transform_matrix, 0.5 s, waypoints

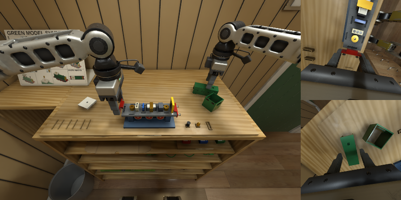R 553 -276 81, 0 -1 -100, -94 34 0, 54. L 389 113 103, -1 0 -100, -100 0 1, 55. Base. Head 0 45. Camera 121 0 394, 71 0 -71, 0 -100 0
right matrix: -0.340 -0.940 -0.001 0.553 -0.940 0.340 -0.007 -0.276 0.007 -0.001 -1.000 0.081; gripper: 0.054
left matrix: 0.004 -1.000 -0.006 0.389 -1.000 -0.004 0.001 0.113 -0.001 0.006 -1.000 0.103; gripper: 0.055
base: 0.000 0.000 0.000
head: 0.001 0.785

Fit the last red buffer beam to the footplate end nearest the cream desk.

right matrix: -0.332 -0.943 0.007 0.554 -0.943 0.332 0.002 -0.274 -0.004 -0.006 -1.000 0.062
left matrix: 0.005 -1.000 -0.006 0.388 -1.000 -0.005 -0.008 0.114 0.008 0.006 -1.000 0.088; gripper: 0.050
